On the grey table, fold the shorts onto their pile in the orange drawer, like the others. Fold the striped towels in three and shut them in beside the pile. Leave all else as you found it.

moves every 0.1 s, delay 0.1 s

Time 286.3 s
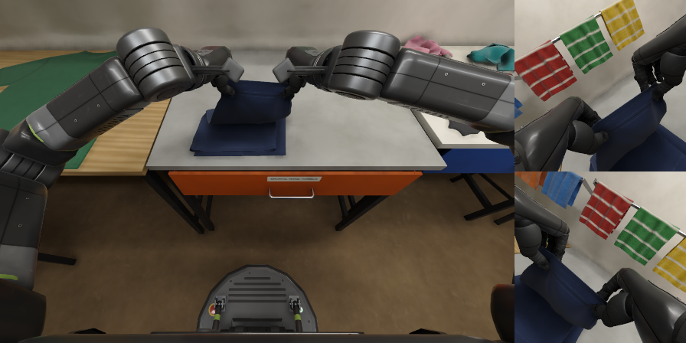C558 R517573353479590538483458589000t516537624i521550626m507550626r487548622l473549609e608551290 L485573353522590538481542411000t515461624i522446627m502450626r487454622l472451609e397570293 E500549

R500517480508501502500 L499517479508498498500
R500519481508502502500 L499519481508498498500
R500519482508502502500 L499519482508498498500
R500519483508501502500e503519495 L499520483507499498500
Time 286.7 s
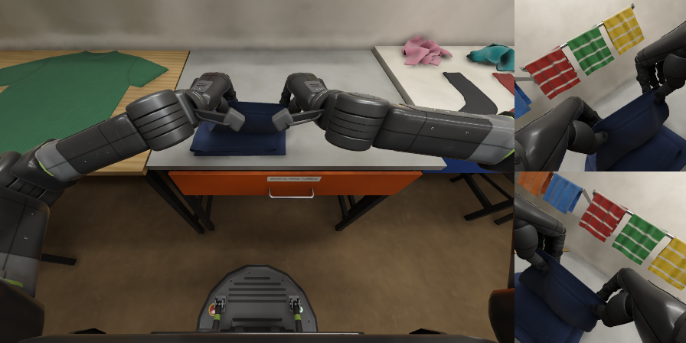C558 R517580346478585547485449585000t516537624i521550626m507550626r487548622l473549609e610557289 L484580346523585547484551416000t515461624i522446627m502450626r487454622l472451609e395576289 E500549

R501521484508501501500e502519495 L499520483507499498500
R501521485507501501500 L499521484508499498500
R501521486507501502500 L499521485508499498500e496519484
R501521486507501502500 L499522486507499499500e496517484
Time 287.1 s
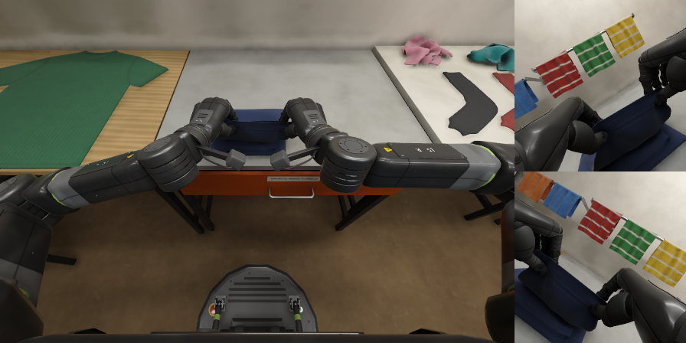C558 R517588340476579557488440579000t516537624i521550626m507550626r487548622l473549609e611565287 L484588340525579556487561422000t515461624i522446627m502450626r487454622l472451609e392585283 E500549

R501523487507502502500 L499523487507499499500e497518483
R500524488507501502500 L500524487507499498500e498520481
R500525488507501501500 L499524488507499498500i496529486
R501524489507501501500 L499524489507499498500
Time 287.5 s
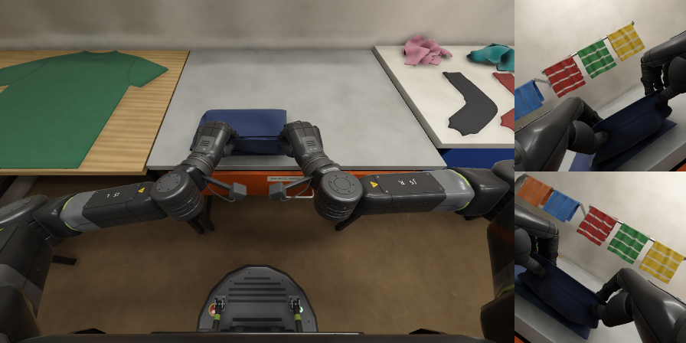C558 R517597335475572565491432572000t516537624i521550626m508550626r487548622l473549609e611575284 L484598335526572564489568428000t515460624i522446627m502450626r487454622l472451609e391593276 E500549

R501523490507501502500 L499523491506499499500
R501515494 L500515494504499499500t506462479
Lm504513493
L499501500
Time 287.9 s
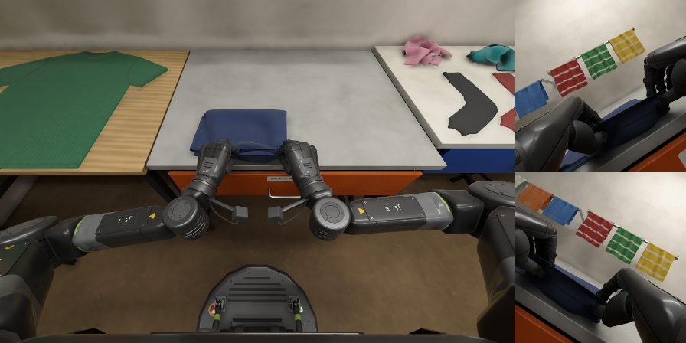C557 R517606332474566571493425566000t516537624i521550626m508550626r487548622l473549609e610584280 L484606332527566570492574434000t515460624i523447626m502450626r487454622l472451609e391600269 E500549

L499500500
hold
Rt505539479 Li495527486
R501499499t503528486i499486493m497494495r499506501l498506501 Lt504474487i497516493m503505496r499493501l498493501
R501500498t500502497i500508500m497512499r499518502l497520502 L499500499t501500498i499495500m501488500r499484501l497480502
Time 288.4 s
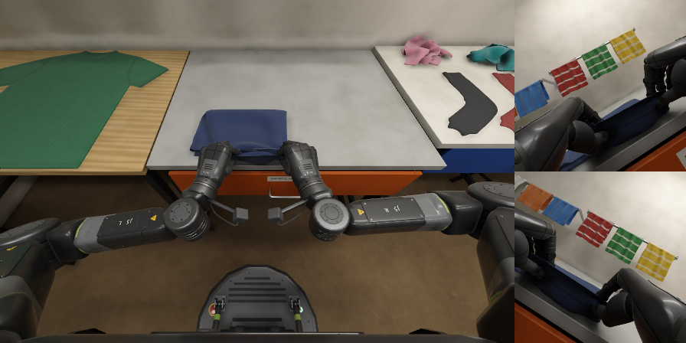C557 R517606332474565571493425566000t516537624i521550626m508550626r487548622l473549609e610584280 L484606332527565571492575434000t515460624i523447626m501450626r487454622l472451609e391600269 E500549

Rt499480501i498524501m499523500r500525501l499528501 L499500498t500522501i499479500m501474500r500470500l499473501
R500499498t498474502i495528500m499526500r500525499 L500500497t501528501i499475499m501479499r500478500l502476499
R500499498t499475501i497522499r502518497e499498502 L500499497t500526501i499481498m502483498r502488499l503486498
R499499497t500490500i499509499m499509499r501509498l502507498e499498502 L500499497t500511500i500491498m501492498r501493499l502493498
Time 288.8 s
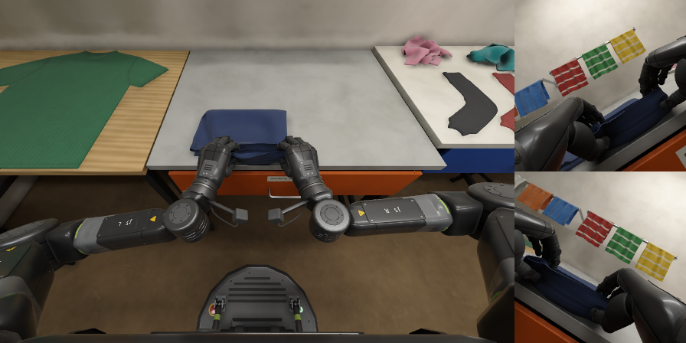C557 R517607331474566571493425566033t515523625i522571627m505571626r487572623l471575611e610584280 L484607331527565571492575434033t515476624i521429627m503428626r487427622l471425611e391600268 E500549

R499499497t500498500m500503500r500503500 Lt500502500m500496499
R500500497 L500500498i500499500m500499500
R500500497 L500500497
Rr500499500
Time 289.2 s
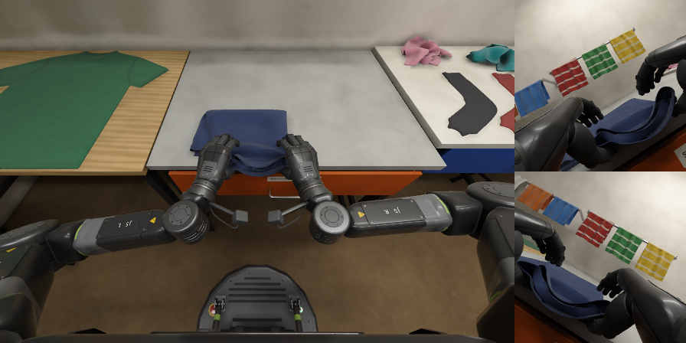C557 R517607330474566571493425566052t515513625i521580626m504580626r487581622l473582609e610584280 L484607331527566571492575434051t515487624i521420625m504421625r488421621l473418609e391600268 E500549

L500499498
R500499499
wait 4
B497500500
B486500500
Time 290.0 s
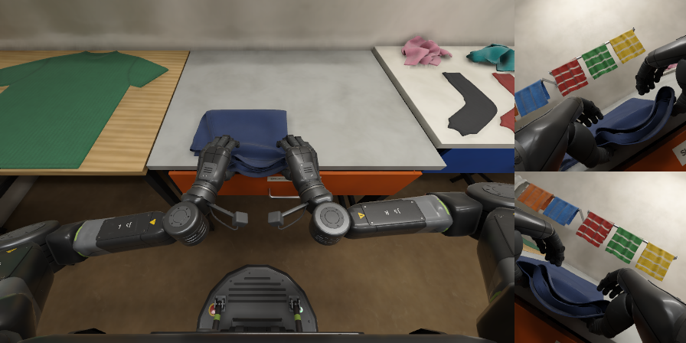C557 R517607330474566571493426566051t515513625i521580626m504580626r487580622l473582609e610584280 L484607330527566571492575434051t515486624i521420625m504421625r488420621l473418609e391600267 E500549

B471500500
B459500500
B455500501
B462500501
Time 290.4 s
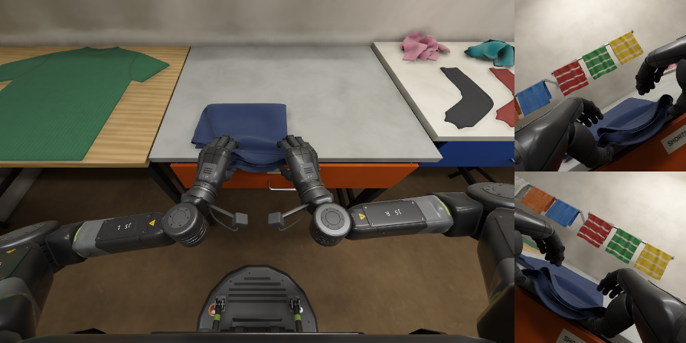C558 R517607329474566571493426566051t515514625i521580626m504580626r487580622l473582609e610584278 L484607329527566571492574434051t515486624i521420625m504421625r488420621l473418609e391600266 E500549

B477500500
B492496499
B496485500
B491471500
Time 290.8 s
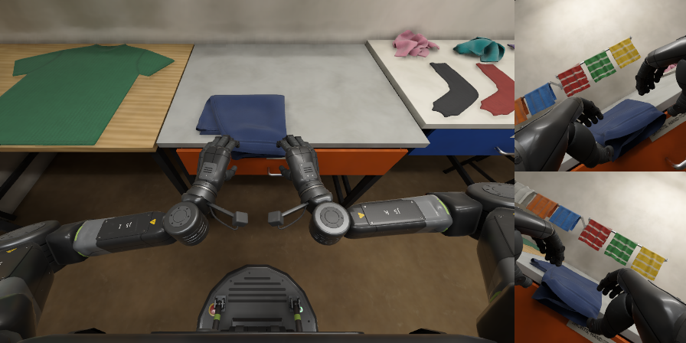C557 R517607331474565571493425566051t515514625i521580626m504580626r487580622l473582609e611584282 L484607331527565571492575434051t515486624i521420625m504421625r488420621l473418609e391601270 E500549

B484458499
B481452498
B481453499
L498500501500500500500 B484461499
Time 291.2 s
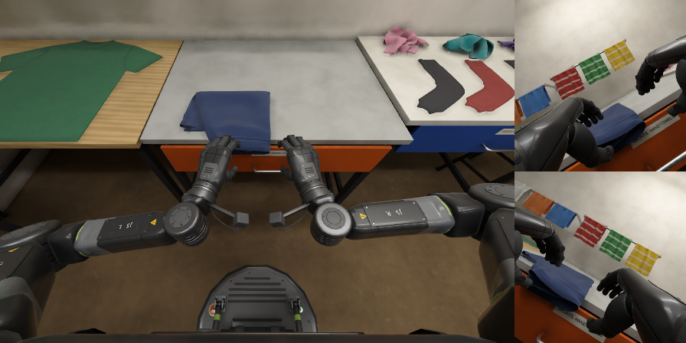C557 R518607329474565571493425566051t515514625i521580626m504580626r487580622l473582609e611584279 L485607330527565571492575434051t515486624i521420625m504421625r488420621l473418609e391601268 E500549

B490474499
hold
hold
hold
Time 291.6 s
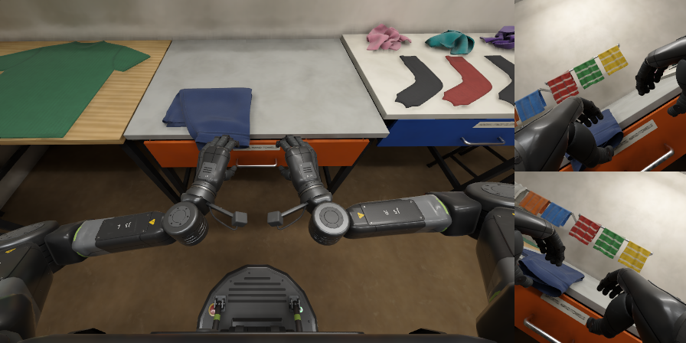C557 R516607330474565571493425566051t515514625i521580626m504580626r487580622l473582609e608584281 L483607330526565571492575434051t515486624i521420625m504421625r488420621l473418609e388600268 E500549

hold
hold
R502499498
hold
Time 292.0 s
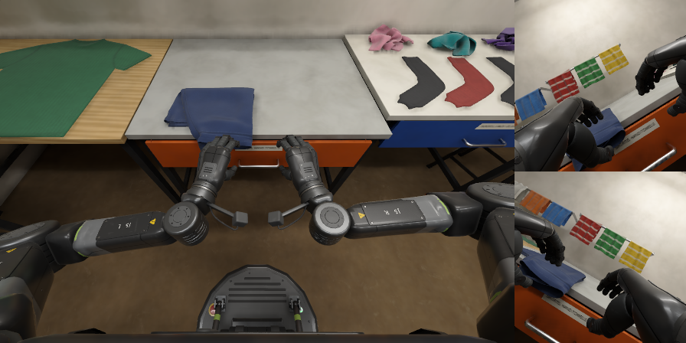C557 R517607330474566571493425566051t515514625i521580626m504580626r487580622l473582609e610584280 L484607330527565571492575434051t515486624i521420625m504421625r488420621l473418609e391600267 E500549

hold
hold
hold
hold
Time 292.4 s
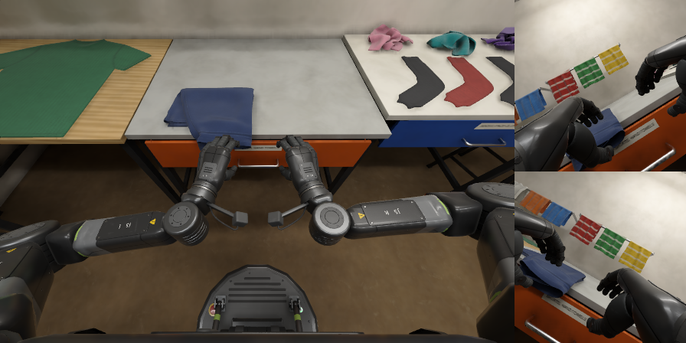C557 R517607330474566571493426566051t515514625i521580626m504580626r487580622l473582609e610584280 L484607330527565571492575434051t515486624i521420625m504421625r488420621l473418609e391600268 E500549

E500493
E500477
E500464
E500466
hold
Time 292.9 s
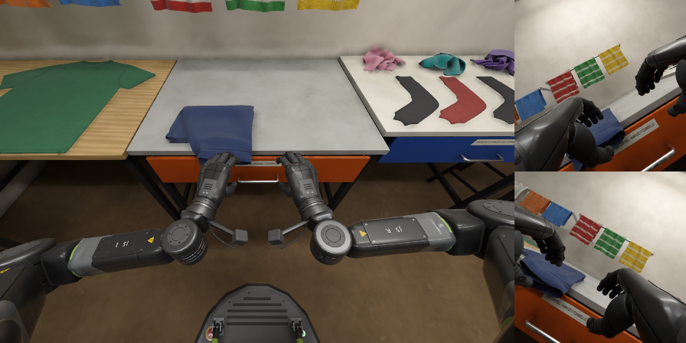C552 R517609329474566571493426566051t515514625i521580626m504580626r487580622l473582609e610586279 L484609329527565571492575434051t515486624i521420625m504421625r488420621l473418609e391602266 E500543

hold
hold
hold
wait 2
R499501499 L498498500499500500500m500499500r500499500l500499500
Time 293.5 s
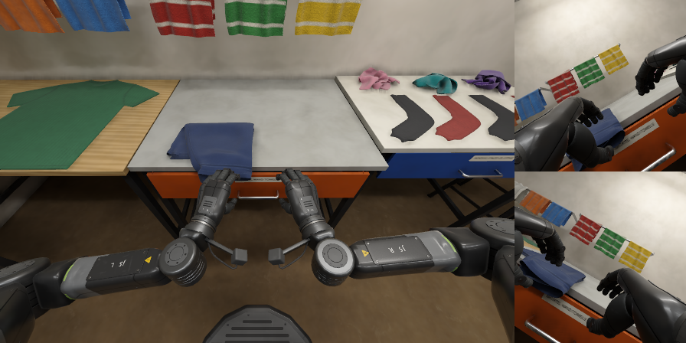C549 R517610328474566571493426566051t515514625i521580626m504580626r487580622l473582609e610587278 L484610328527565571492575434051t515486624i521420625m504421625r488420621l473418609e391603266 E500540

R494513499503503499500 L489493502495500502500t500506500i500494500m500493500r500493500l500494500
R488526499507506499500 L480487505491501503500t500512500i500488500m500488500r500488500l500489499
R485533499508508498500e469534504 L476484507488502504500r500489500
R484532499509507498500e468530504 L477485508488501504500i500494500
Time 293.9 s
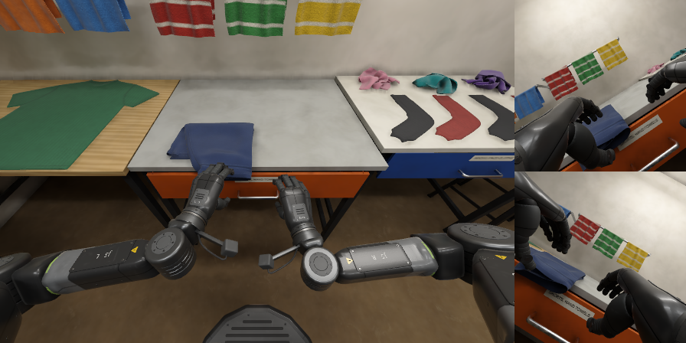C549 R514617328479561576496422562051t515514625i521580626m504580626r487580622l473582609e605593279 L478607330525572564489568428067t515494624i521412625m504412625r488411622l472409608e387598266 E500540

R484532500509507498500e467529501 L479485510488501504500
R483534500509507498500e465529498 L480486511489501504500
R482534502510507498500e463528497 L481486513490500503500
R480536502511506498500e460527496 L482487514491499502500
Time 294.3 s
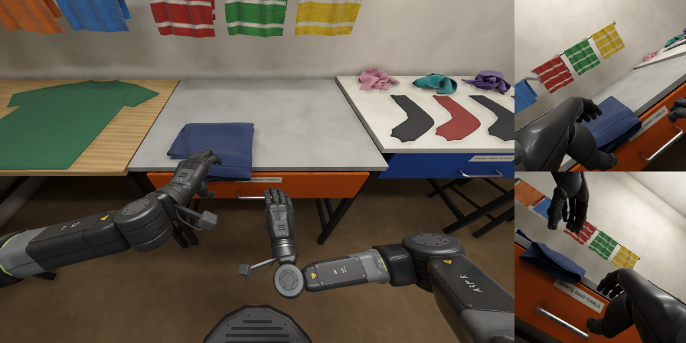C549 R507631329489551585499414552051t515514625i521580626m504580626r487580622l473582609e592606279 L470602334522583551484555418074t515498624i521408625m504409625r488408621l473407608e380585268 E500540

R480535504511506498500e459525494 L484487516491498502500
R481532506511505498500e459521493 L486488516491498502500
R486527510510505498500 L489489516492499502500
R492521513508504499500e472514491 L491492516492500502500
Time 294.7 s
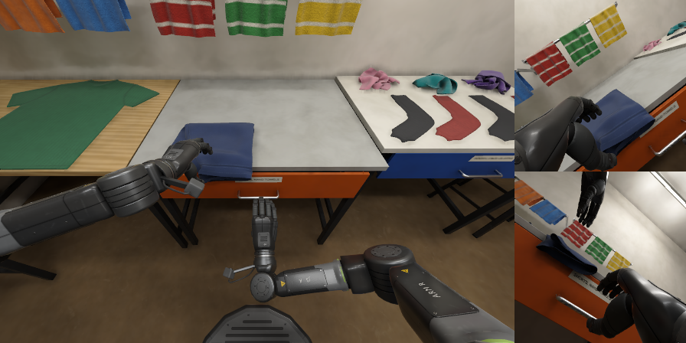C549 R500645332497537593500407537051t515514625i521580626m504580626r487580622l473582609e575616277 L463597340518590540485543411074t515498624i521408625m504409625r487408621l473407608e378576269 E500540

R495515520e481511491 L493493516493500502500
R498512527501501500500e485504498 L495494516494500501500
R500508535 L496495516495500501500
R501505536 L497497514495500501500
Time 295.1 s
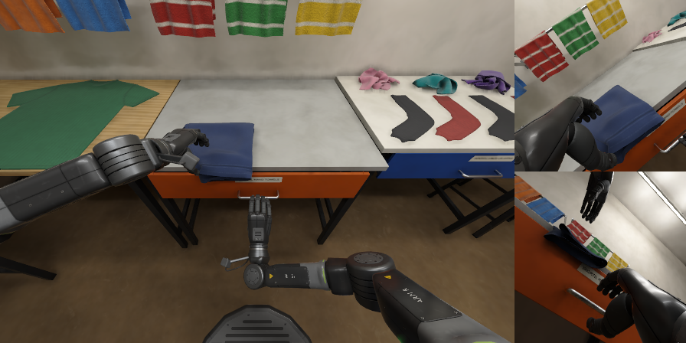C549 R498651342501531595500405531051t515514625i521580626m504580626r487580622l473582609e565620274 L460595347516594531484533407074t515498624i521408625m504409625r487408621l473407608e379572273 E500540

R502501525 L499497509497500501500
hold
hold
hold
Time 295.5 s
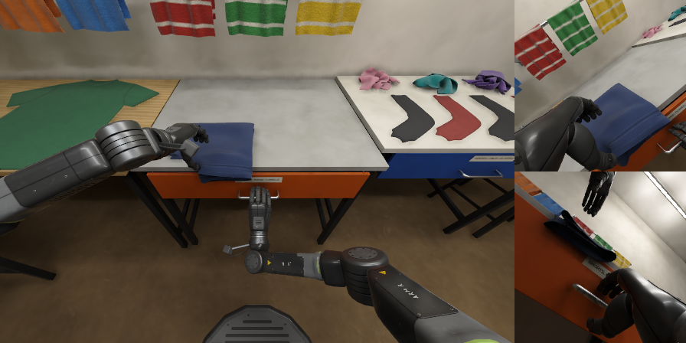C549 R498652350501532595500405532051t515514625i521580626m504580626r487580622l473582609e561619276 L459595350515595527484529406074t515498624i521408625m504409625r487408621l473407608e380571275 E500540

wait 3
L501499499
hold
hold
Rt500505500i500495500m500494500r500495500l500494500 L501499499
hold
